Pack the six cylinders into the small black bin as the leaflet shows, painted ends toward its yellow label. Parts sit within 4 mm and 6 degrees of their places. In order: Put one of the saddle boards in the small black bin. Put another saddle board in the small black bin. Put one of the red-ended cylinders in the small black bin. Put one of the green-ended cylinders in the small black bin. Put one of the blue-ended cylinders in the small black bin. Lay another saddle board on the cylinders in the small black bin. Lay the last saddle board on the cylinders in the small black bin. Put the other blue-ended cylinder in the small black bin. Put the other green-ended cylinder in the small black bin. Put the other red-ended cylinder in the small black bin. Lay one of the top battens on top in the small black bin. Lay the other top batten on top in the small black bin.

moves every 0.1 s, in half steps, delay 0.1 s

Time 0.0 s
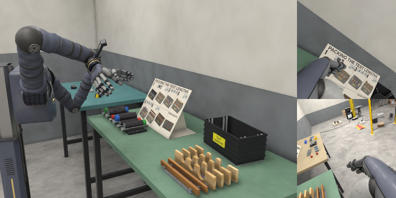C515 R461565545576562482477500403096t515488623i521606624m504606625r487607622l472604602e388515517 L459582692568525431428501430096t515512623i521394624m504394625r487393622l472396602e367638725

hold
R500496500 L500496500
R500488500e500488500 L500488500e500488500
R500478500e500476500 L500478500e498478500
R498468500e502466500 L498468500e498466498
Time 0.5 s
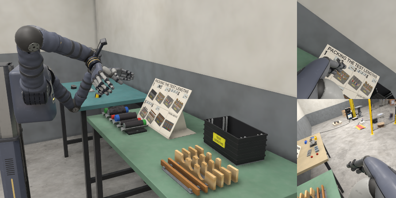C515 R461562545576562482477500403096t515488623i521606624m504606625r487607622l472604602e388512517 L459579692568524431428501430096t515512623i521394624m504394625r487393622l472396602e367636725

R498458500e500460500 L498458500e502460500
R500448500e496456501 L500448500e507452503
R500448500e494456501 L500448500e509452504
R500456500e498460500 L500456500e502458502
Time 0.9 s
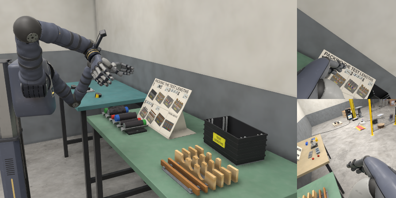C515 R461552545576562482477500403096t515488623i521606624m504606625r487607622l472604602e387503517 L459569692568525431428501430096t515512623i521394624m504394625r487393622l472396602e368626725

R500462500e502460500 L500460500e500460498
R500460500e502458500 L500460500e498460498
R500458500e500458500 L500458500e498458500
R500456500e500458500 L500458500e500458500
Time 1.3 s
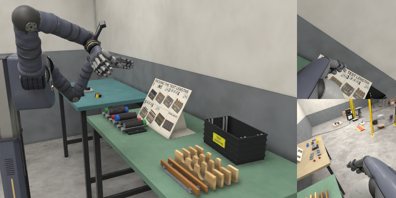C515 R461544545576562482477500403096t515488623i521606624m504606625r487607622l472604602e387497517 L459561692568525431428501430096t515512623i521394624m504394625r487393622l472396602e368620725

R500456500e500458500 L500456500e502458500
R500460500e500458500 L500460500e500460500
R500460500e500460500 L500460500e500460500
R500462500e500460500 L500462500e498460500
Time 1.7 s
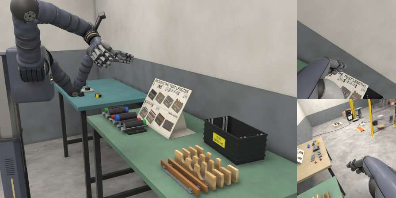C515 R461535545576562482477500403096t515488623i521606624m504606625r487607622l472604602e387488517 L459552692568525431428501430096t515512623i521394624m504394625r487393622l472396602e368611725

R500462500e500460500 L498460500e498460500
R498462500e500460500 L498462500e498462498
R498458500e500460500 L500460500e500460500
R500458500e500460500 L500458498e500460500
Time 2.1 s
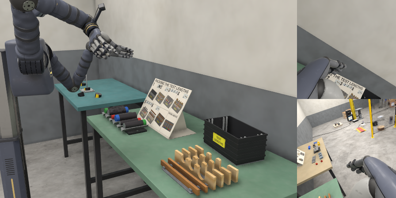C515 R461525545576562482477500403096t515488623i521606624m504606625r487607622l472604602e387477517 L459543692568525431428501430096t515512623i521394624m504394625r487393622l472396602e368600725

R500460500e500460500 L500458500e500460500
R500460500e500460500 L500460500e500460500
R500464500e502460500 L500464500e498462498
R500472500e506462499 L500472500e491466496
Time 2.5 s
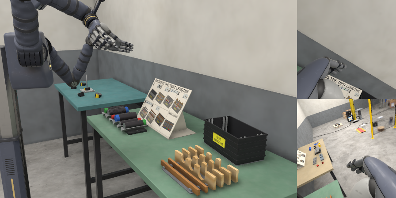C515 R461518545576562482477500403096t515488623i521606624m504606625r487607622l472604602e387470517 L459535692568525431428501430096t515512623i521394624m504394625r487393622l472396602e368593725

R500484500e506474499 L500482500e491478496
hold
R500498500
hold
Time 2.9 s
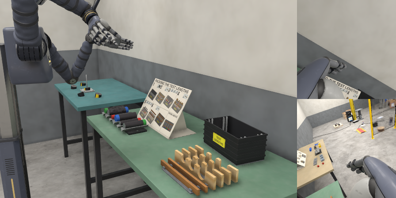C515 R461515545576562482477500403096t515488623i521606624m504606625r487607622l472604602e388465517 L459532692568525431428501430096t515512623i521394624m504394625r487393622l472396602e366588724

hold
hold
hold
R500504500502500502500
R500514502509498502500
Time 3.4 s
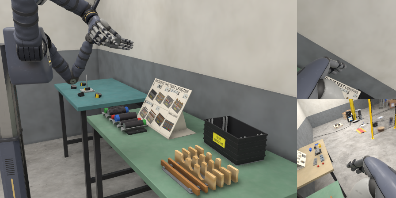C515 R461515545576562482477500403096t515488623i521606624m504606625r487607622l472604602e388465517 L459532692568525431428501430096t515512623i521394624m504394625r487393622l472396602e367588724

R502526508515498505500e500508490
R501538512524496507500e499510488
R500548518533496511500e500518480
R498556527542496513500e502526473
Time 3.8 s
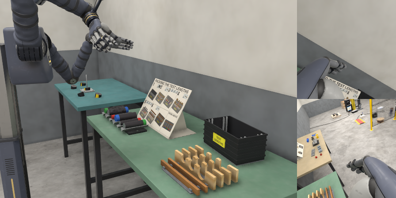C515 R461522548574567493479513403096t515488623i521606624m504606625r487607622l472604602e388467515 L459532692568525431428501430096t515512623i521394624m504394625r487393622l472396602e367588724

R494562538550496513500e503530469
R492564549558496514500e503536467
R489564562565498516500e504542464
R486558575571500517500e504548462
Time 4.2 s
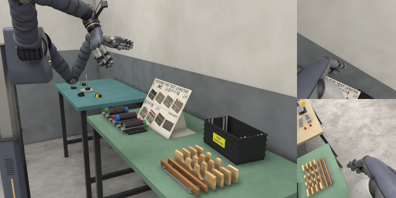C515 R459535558566571522478547415096t515488623i521606624m504606625r487607622l472604602e389473509 L459532692568525431428501430096t515512623i521394624m504394625r487393622l472396602e366588724

R482546586580504517500e503554460
R482528594588508519500e503560458
R485508600593512520500e505566458
R489488599597516521500e505574460
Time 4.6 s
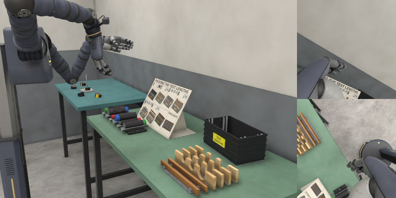C515 R456543579560554558466584457096t515488623i521606624m504606625r487607622l472604602e390483501 L459532692568525431428501430096t515512623i521394624m504394625r487393622l472396602e367588724

R496468591599520523500e506580462
R507448578602526526500e505582466
R520434561603532530500e506586470
R533424540603536532500e507592474
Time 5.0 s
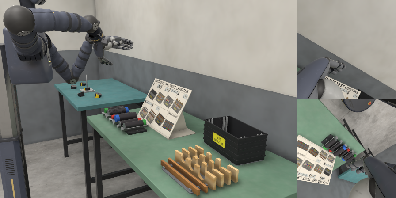C515 R457531599569510572448576539096t515488623i521606624m504606625r487607622l472604602e391503492 L459532692568525431428501430096t515512623i521394624m504394625r487393622l472396602e367588724

R543426517603540539500e508594480
R554438492599542548500e507594484
R563454470596544552500e506594490 Le502500500
R571478451591548558500
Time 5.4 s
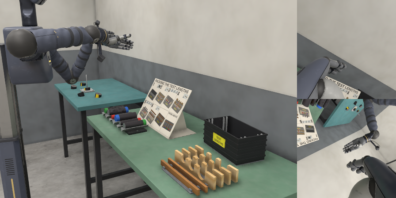C515 R469517597589493546455509589096t515488623i521606624m504606625r487607622l472604602e393521489 L459532692568525431428501430096t515512623i521394624m504394625r487393622l472396602e367588724

R572504437585548561500
R567532432577548563500e498586502
R560560429570546564500e498582509
R547580434562544566500e496578511
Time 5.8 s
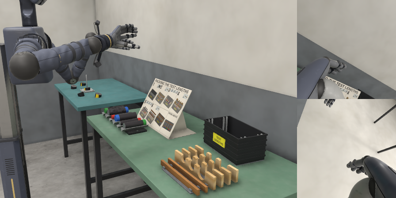C515 R482522584597516518492450586096t515488623i521606624m504606625r487607622l472604602e393534489 L459532692568525431428501430096t515512623i521394624m504394625r487393622l472396602e367588724

R532596442556542566500e495572513
R516604451547538565500e493562514
R502608463541534563500e490556512
R490606474535528558500e491550514
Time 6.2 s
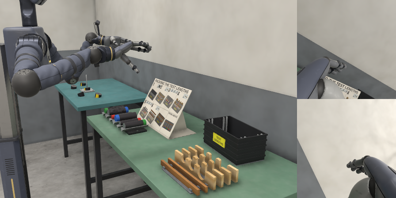C515 R488544572582557505545430556096t515488623i521606624m504606625r487607622l472604602e392549492 L459532692568525431428501430096t515512623i521394624m504394625r487393622l472396602e367588724

R482598484530524553500e493544514
R477586489523520546500e493536514
R474572495517516541500e495532513
R475560499514514536500e499526513
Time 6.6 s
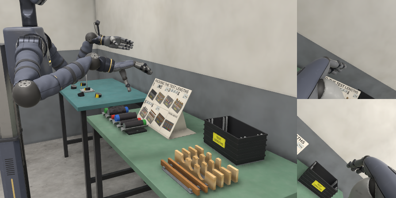C515 R483566569557582507576444532096t515488623i521606624m504606625r487607622l472604602e389559495 L459532692568525431428501430096t515512623i521394624m504394625r487393622l472396602e367588724

R478546501510510526500e498520509
R484532502506506519500e497514505
R490518500505504511500
hold
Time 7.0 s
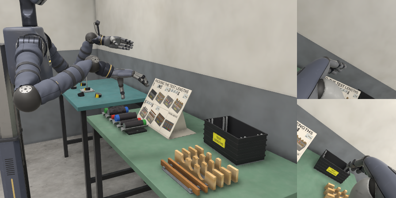C515 R478575569542590511587457523096t515488623i521606624m504606625r487607622l472604602e389564497 L459532692568525431428501430096t515512623i521394624m504394625r487393622l472396602e367588724

hold
hold
B502500497
B510500488
B521500474
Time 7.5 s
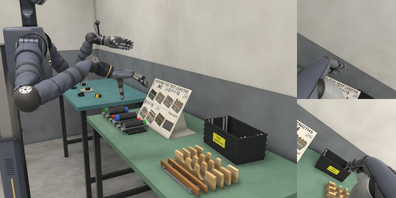C515 R478575569541591511588457522096t515488623i521606624m504606625r487607622l472604602e389565497 L459532692568524430428501430096t515512623i521394624m504394625r487393622l472396602e367588724

R506504499 B533499459
L514506497 B543498446
L513504495 B551497436
R505502497 B556496431
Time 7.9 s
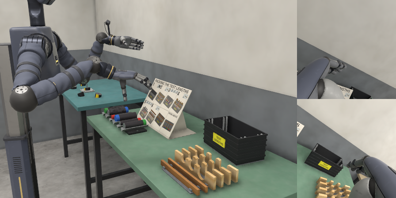C515 R484575556542590506590457512096t515488623i521606624m504606625r487607622l472604602e387565494 L479532681559524423421501439096t515512623i521394624m504394625r487393622l472396602e392588723

R499500496 B558496428
R497500497 B558496429
B556496432
B552497437
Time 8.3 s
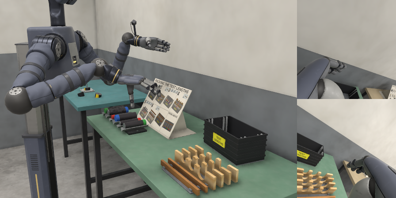C515 R492575529542591497590458493096t515488623i521606624m504606625r487607622l472604602e384565490 L514532652542525412410501457096t515512623i521394624m504394625r487393622l472396602e437588712

B544498447
B534498458
B523499470
R493494504 B512499487
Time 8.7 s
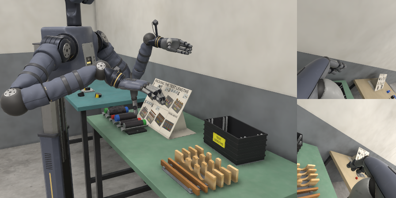C515 R495576506541591490588458477096t515488623i521606624m504606625r487607622l472604602e380564487 L539532622525525406403500474096t515512623i521394624m504394625r487393622l472396602e474588695

R495494507 L490496508 B505499502
B507500515
B513500529
L509504502 B520500542
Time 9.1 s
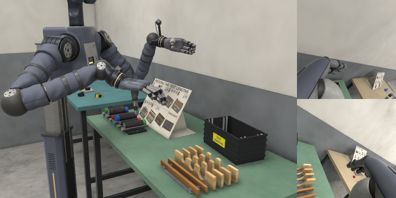C515 R499575507542590490588457478096t515488623i521606624m504606625r487607622l472604602e390565485 L539531625527524407404501472096t515512623i521394624m504394625r487393622l472396602e475588698

R512506499 B526501554
B530501565
B533502572
R499498506498498500500 L497498507 B536502577
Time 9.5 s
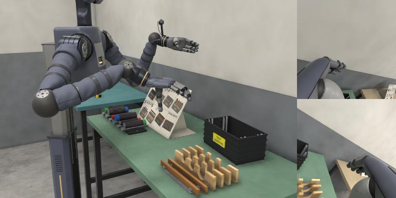C515 R524576520542591496590458490096t515488623i521606624m504606625r487607622l472604602e415565484 L548532642539525411409501460096t515512623i521394624m504394625r487393622l472396602e473588705

B537502579
R502498502500500500500 B536503578
B535503575
R498498500 L498500500 B532502567
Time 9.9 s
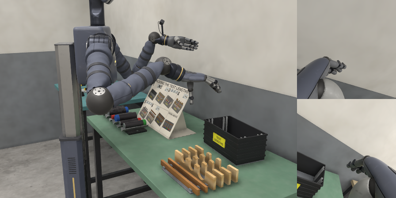C515 R557576549542591505590458512096t515488623i521606624m504606625r487607622l472604602e460565489 L554532674558525422420501440096t515512623i521394624m504394625r487393622l472396602e466588718

B527502557
R494498499 B522501548
R493498497 B517501535
R495498495 L497498495 B510501520
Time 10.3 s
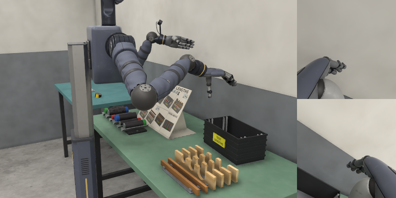C515 R579576577540591512587458527096t515488623i521606624m504606625r487607622l472604602e493565500 L553532699571525434432501427096t515512623i521394624m504394625r487393622l472396602e459588726

hold
R497498495
R495498495 L497496495
hold
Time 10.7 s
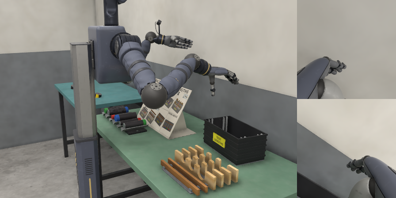C515 R582575582540591514585458530096t515488623i521606624m504606625r487607622l472604602e499564503 L552532703573525437434501425096t515512623i521394624m504394625r487393622l472396602e458588727

hold
hold
hold
hold
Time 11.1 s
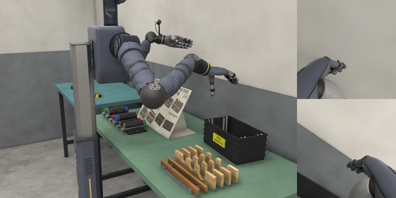C515 R582575582540591514585458530096t515488623i521606624m504606625r487607622l472604602e499564502 L553532703573525436434501425096t515512623i521394624m504394625r487393622l472396602e458588727

B500500500
Rm500497500
Ri498500500m500480498r500487501l500497502
Ri496500500m500453483r500460494l502476507
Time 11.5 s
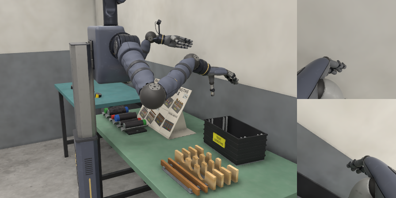C515 R582575582540591514585458530096t515488623i521606624m504604625r487606622l472604602e499564502 L553532703573525436434501425096t515512623i521394624m504394625r487393622l472396602e458588727

Ri495500500m502444459r502439468l506444494
Rm502460454r503449451l507439465
Ri498500500m502484467r502475452l504461454
Rr501495473l502490464
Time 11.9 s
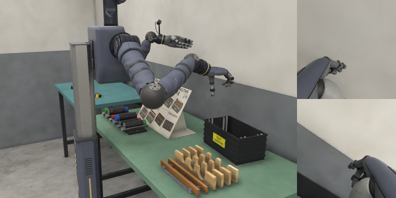C515 R582575582540591514585458530073t515488623i516605624m506547589r489545593l477549597e499564502 L553532703573525436434501425096t515512623i521394624m504394625r487393622l472396602e458588727

Rm500499496l500500488
Rt500501500i500498500l501501495
R503502485498498502500t500510501i500490501m500500499 L498500502
R504508464499494504500t500513501i500488501 L497500505500498500500
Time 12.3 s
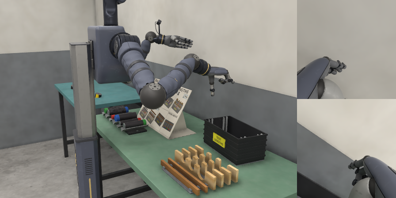C515 R582575582540591514585458530071t515488623i516605624m506543575r490540566l478538562e499564502 L553532703573525436434501425096t515512623i521394624m504394625r487393622l472396602e458588727

R508518433496486509500t500515501i500485501e453476474 L496500509
R511530401495478513500t500513500i500486500l500500499e439478473 L495498513500496500500
R507540386493470516500t500513500i500487500e441472474 L492498520500494500500
R501548383491466514500t500513500i500488500e452474480 L492500526500492500500
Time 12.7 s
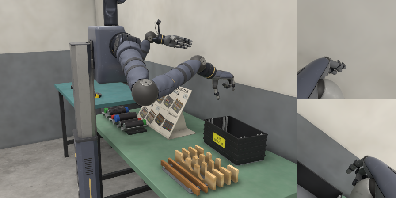C515 R583580568532593515585464540046t515504624i516587625m506544574r490540566l479539560e490559497 L552532705574524438436501424096t515512623i521394624m504394625r487393622l472396602e457588728

R487556388489460515500t500512500i500489500e465490489 L491502533500492500500
R471562398487454515500t500509500i500495500e475506499 L491502535500492500500
R453562416487446513500t500502500i500496500e484512503 L490500537500490500500
R440564431486442511500t500502500e488510503 L488500538500490500500
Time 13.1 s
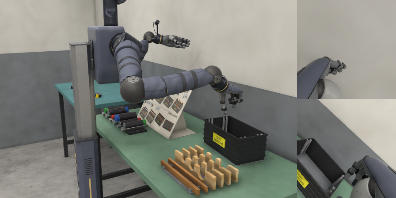C515 R580592544517597515573477565025t515519624i516574625m506544574r490540566l479539560e481557495 L550532712578524442440501420096t515512623i521394624m504394625r487393622l472396602e454588729

R430566444486438509500i500496500e494506501 L484500538500490500500
R427564457485434507500t499500500i499500500e500498500 L484498536500490500500
R427564467487434507500t500504499i500497499e506494499 L485500536500490500500
R431562474489434505500t500501500i499501500e507490496 L485500536500490500500
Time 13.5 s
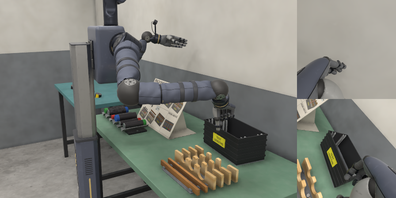C515 R566605531505599510538488592022t515520624i516571625m506544574r490540566l479539560e479559495 L547532720582524448446501416096t515512623i521394624m504394625r487393622l472396602e450588730

R436560481488432503500 L487500534500492500500
R443556484490432502500 L486500530500492500500
R454556488492434500500 L487500525500492500500
R461560490494438499500 L490500521500494500500
